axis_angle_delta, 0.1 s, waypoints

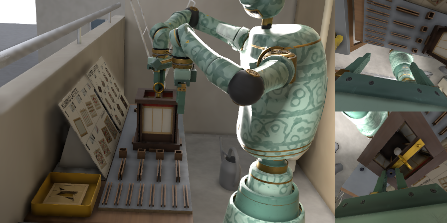R 481 -76 1007, 0 0 -100, 52 85 0, 24. L 392 297 1045, 0 0 -100, 5 -100 0, 110. Base. Camera 396 1537 1415, 3 -95 -31, -100 -4 4

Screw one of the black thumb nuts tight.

right position: 0.0 0.0 0.0; rotation: 0.01 -0.01 -1.00 28.0; gripper: 2.0
left position: 0.0 0.0 0.0; rotation: -0.98 -0.19 0.10 0.3
base: 0.0 0.0 0.0
